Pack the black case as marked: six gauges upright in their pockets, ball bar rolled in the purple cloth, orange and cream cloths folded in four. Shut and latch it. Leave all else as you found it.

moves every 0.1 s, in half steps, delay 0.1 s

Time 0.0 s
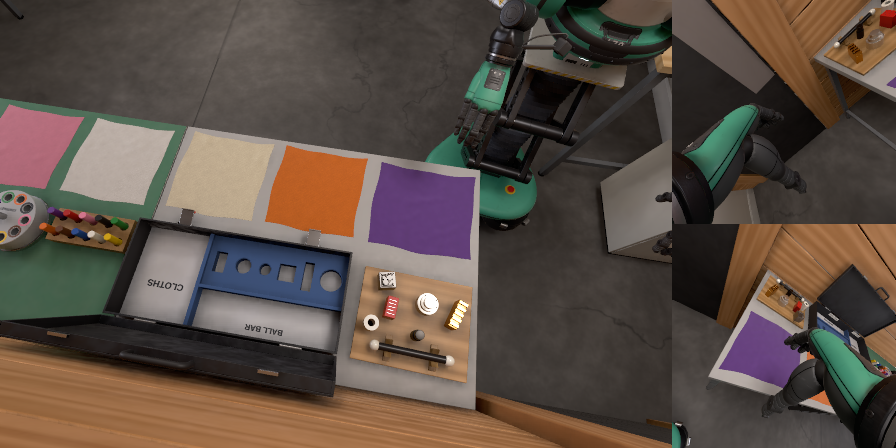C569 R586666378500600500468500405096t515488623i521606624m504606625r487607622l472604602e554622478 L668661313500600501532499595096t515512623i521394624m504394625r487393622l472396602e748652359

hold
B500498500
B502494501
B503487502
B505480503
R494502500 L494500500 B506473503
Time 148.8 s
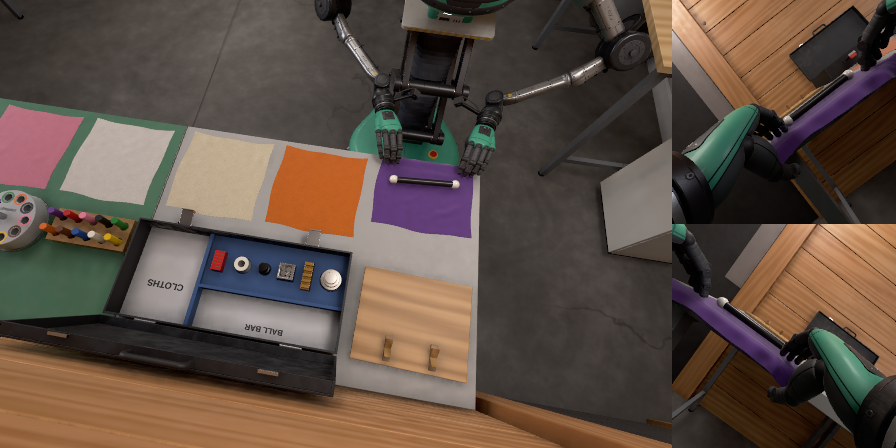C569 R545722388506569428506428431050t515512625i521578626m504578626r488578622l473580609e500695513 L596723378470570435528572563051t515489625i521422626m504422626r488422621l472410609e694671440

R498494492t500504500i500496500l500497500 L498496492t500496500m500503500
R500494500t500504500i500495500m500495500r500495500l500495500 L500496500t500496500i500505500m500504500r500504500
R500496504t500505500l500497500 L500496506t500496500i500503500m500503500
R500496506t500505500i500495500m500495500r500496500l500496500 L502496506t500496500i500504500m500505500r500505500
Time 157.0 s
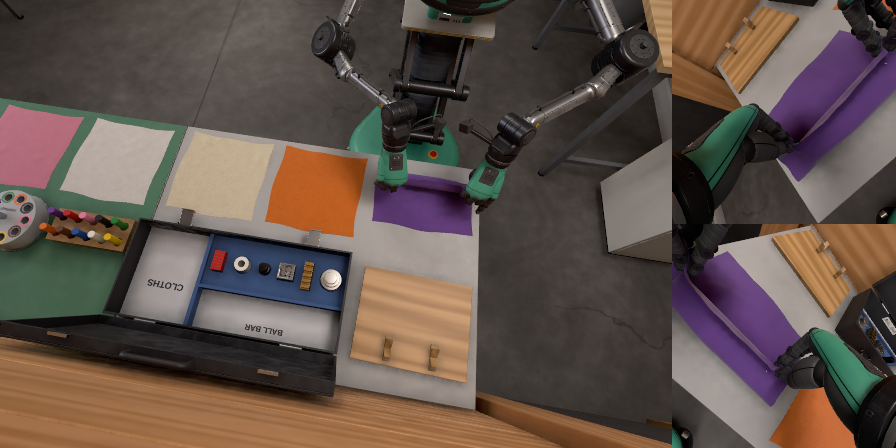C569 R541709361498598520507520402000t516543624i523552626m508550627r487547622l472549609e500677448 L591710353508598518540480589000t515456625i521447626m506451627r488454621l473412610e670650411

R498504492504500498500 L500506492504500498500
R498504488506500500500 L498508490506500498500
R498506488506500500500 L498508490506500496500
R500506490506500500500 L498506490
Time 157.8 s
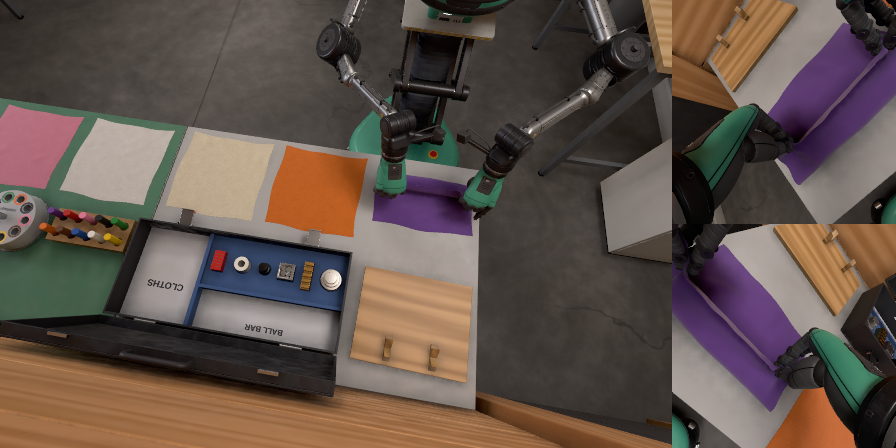C569 R540712358498596527507528404000t516543624i523552626m508550627r487547622l472549609e504674443 L590713350511596525540472588000t515456625i521447626m506451627r488454621l473412610e664651409

R500510494 L498510492502500498500
R500510496 L500512496
R500510496 L498510498
R500510498 L500510498
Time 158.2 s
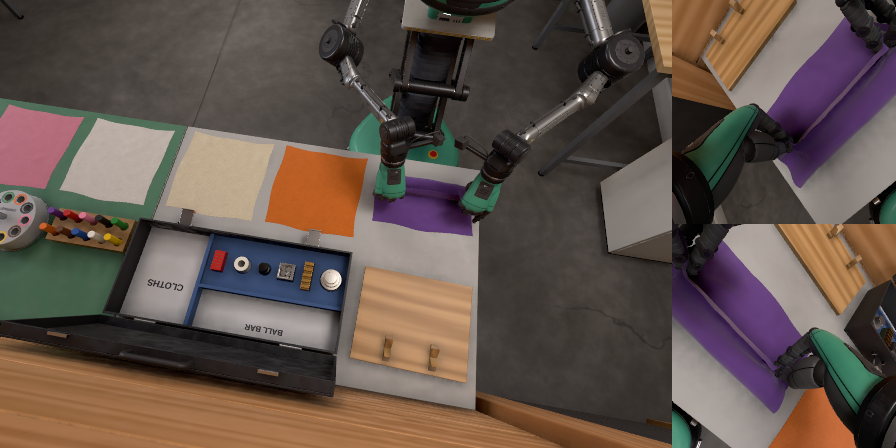C569 R540714357498596529507529405000t516543624i523552626m508550627r487547622l472549609e506674442 L590715348512596526539471587000t515456625i521447626m506451627r488454621l473412610e662652409

R500508500
hold
hold
hold
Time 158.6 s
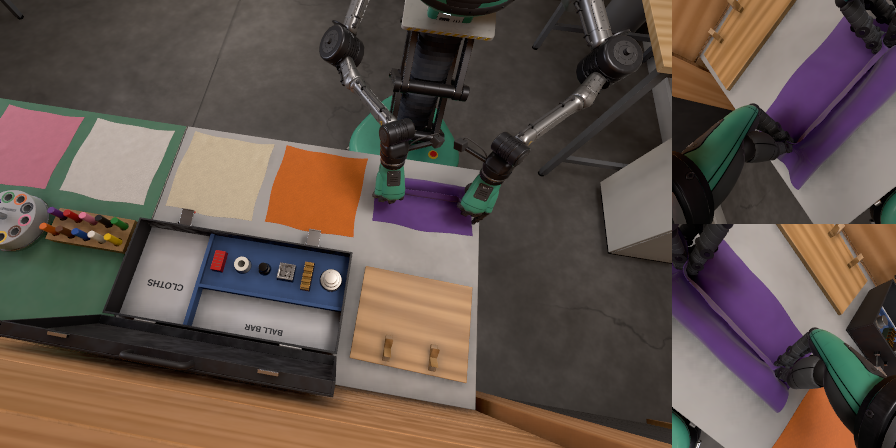C569 R540715356498596529507529405000t516543624i523552626m508550627r487547622l472549609e506674443 L590716348512596526539471587000t515456625i521447626m506451627r488454621l473412610e661652409

hold
R498498500490500500500t503528486i496482492l500501500 L500498500492500504500t504470486r499499500l500499500
R498498500480500500500t501517492i497490496m496495495r500505500l499505500 L500498500482500508500t502482492i499512495m498504496r499495500l499502501
R500498500472500497500t500498498i498507500m496507498r500511500l498514501 L502498500476500511500t501503498i500497498m498491498r498486501l500512501e540500513
R500496498472498497500t500485500i499513499m498513499r500521502l499516501 L502496498474500511500t500516499i499488499m499488498r500482501l501516501
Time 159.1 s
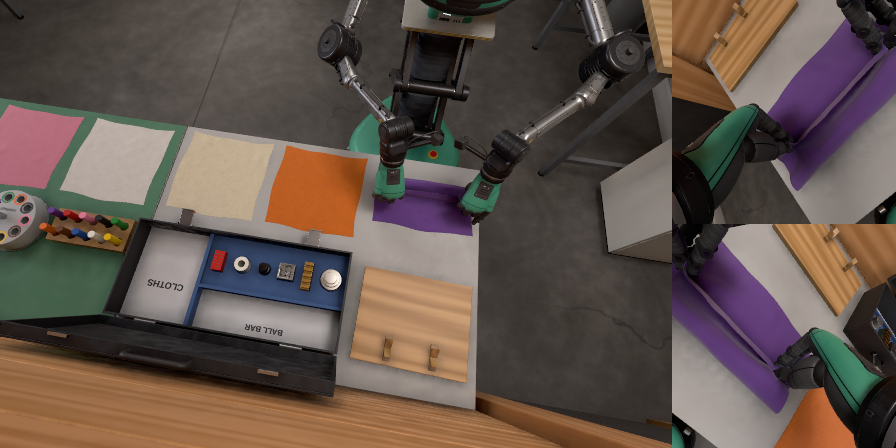C569 R540715356498598521507521402000t515543624i522553626m505551626r487550622l472552609e503677447 L590716348509598519540479589000t515455625i522447627m505450626r487451621l472413610e666652410

R498496496472498497500t501482501i499516500m499514499r500515500l501514500 L500498496474500513500t500519500i498484500m500486499r500486500l501512499
R498498496474500497500t500486501i499510499m500511500l502506499e475512531 L500500496476500511500t500516500i499489500m500489500
R498500496482500500500t500495501i499503500m500505500l501504499 L500500496486500508500t500506501i500497500m500494501r501496500l500503499
R498500494492500500500t500499500m500501500 L498498494m500498501l500503499
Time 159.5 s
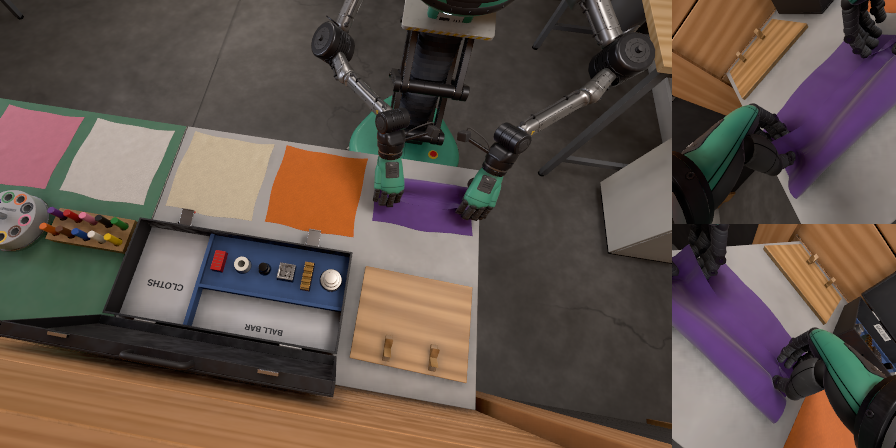C569 R540715354500600502508502400025t515527624i521568625m504566625r487567622l472567610e498679452 L590715346501600501541498591025t515473624i521432626m504434625r487435622l472428610e672653413

R500500492l500501500 L498500494t500499500r500499500
R500500492 L498500494500500500500
R500500492 L500500490
R498500490 L498498488
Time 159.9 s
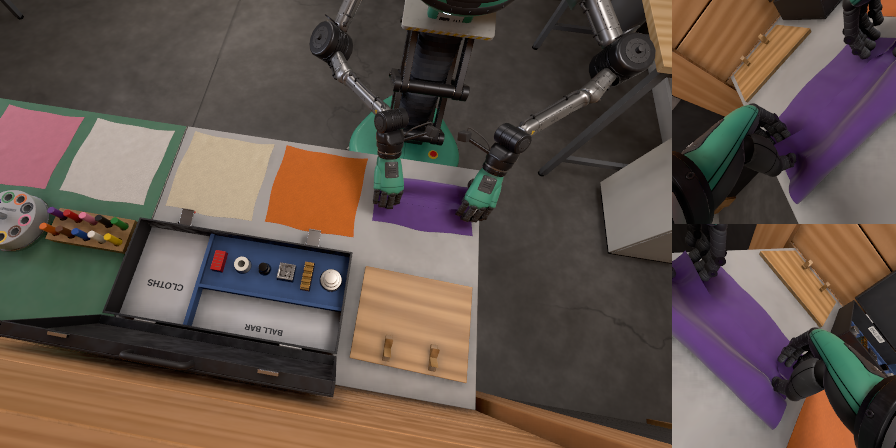C569 R539715353500600500508500400025t515527624i520567626m504567625r487567622l472569609e499679452 L590716345500600501541499591025t515473624i521433626m504433625r487433622l472431609e671654413

R496498486 L498498486
R496498484 L496498484
R496496482 L496498482
R498496484 L496494482
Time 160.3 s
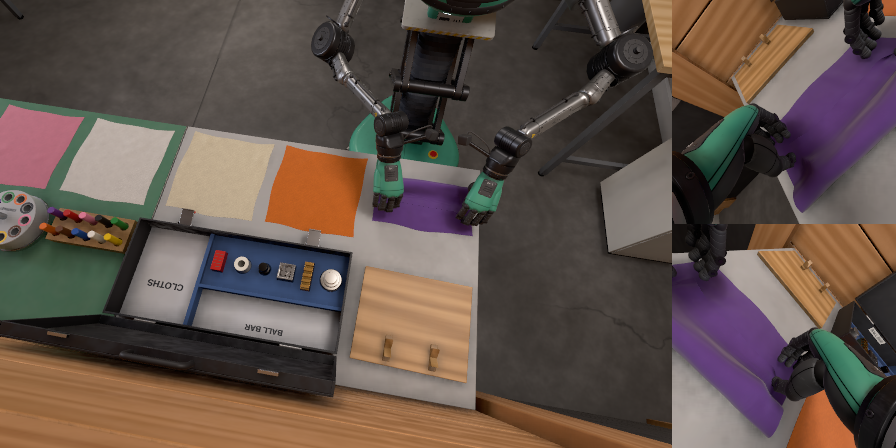C569 R539715350500600501508501400025t515527624i520567626m504567625r487567622l472569609e501678450 L589715342500600501541499591025t515473624i521433626m504433625r487433622l472431609e669654412

R498490484 L498488484
R498484486 L498482486
R496472488 L498474490
R498464492 L498466492
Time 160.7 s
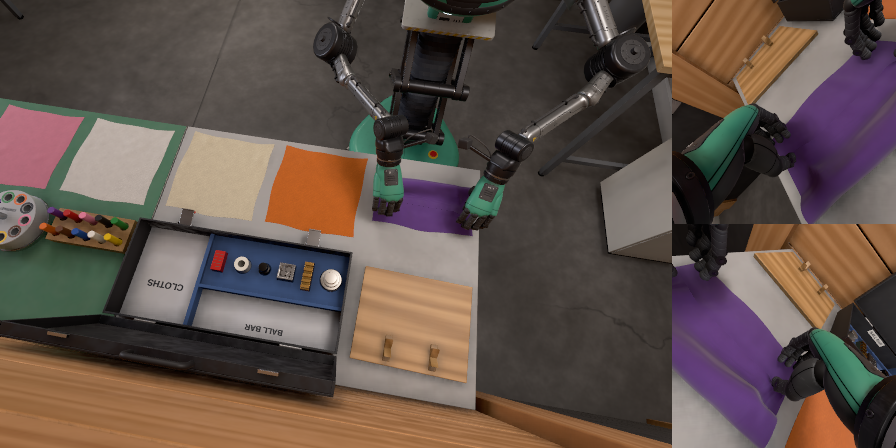C569 R538712347500600500508501400025t515527624i520567626m504567625r487567622l472569609e502676447 L588713339500600501541499591025t515473624i521433626m504433625r487433622l472431609e667652411

R500458496 L500458496
R500456498 L500456500
R500468500 L500468500
hold
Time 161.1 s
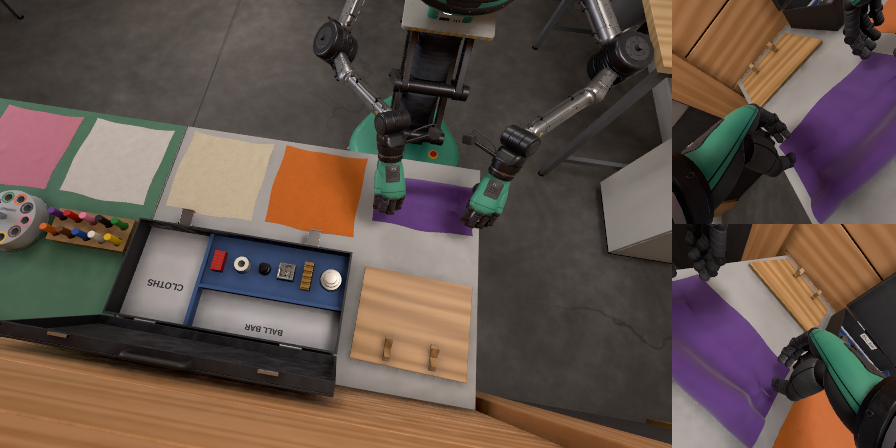C569 R538704346500600500508500400025t515527624i520567626m504567625r487567622l472569609e501674445 L588705338500600501541499591025t515473624i521433626m504433625r487433622l472431609e668650410

hold
hold
Lt504498500i500496500
Lt528485497i501478501m499488503r500495501l500499500
